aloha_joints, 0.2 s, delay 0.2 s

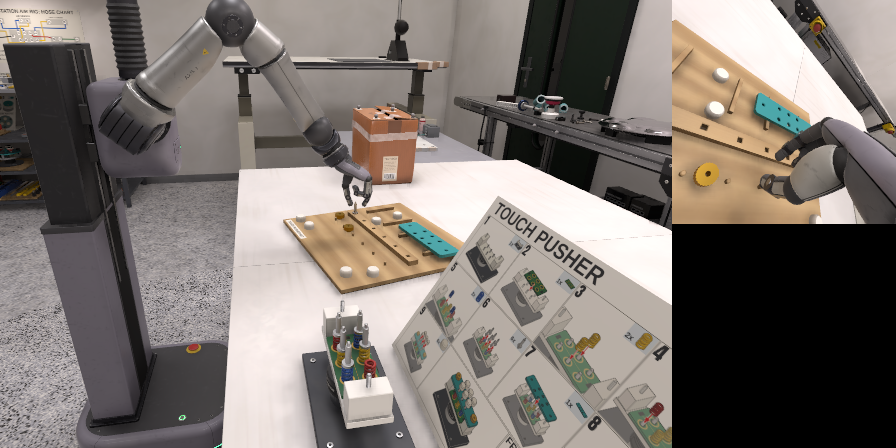R joints 138 5 13 106 82 25 -70, 552 -121 848, 0 -1 -100, 96 -28 0, 11, tips 13 23 105, 13 56 105, 6 36 62, -8 33 55. Torso joints 684. Base. Camera 303 -1099 1220, 18 90 -39, 98 -19 2
[2.416, 0.082, 0.235, 1.853, 1.426, 0.430, -1.215, 0.13, 0.013, 0.023, 0.105, 0.013, 0.056, 0.105, 0.006, 0.036, 0.062, -0.008, 0.033, 0.055, 0.684, 0.000, 0.000, 0.000]

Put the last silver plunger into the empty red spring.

[2.277, -0.060, 0.419, 1.633, 1.608, 0.535, -1.360, 0.14, 0.013, 0.022, 0.105, 0.013, 0.056, 0.105, 0.005, 0.037, 0.062, -0.008, 0.033, 0.055, 0.683, 0.000, 0.000, 0.000]
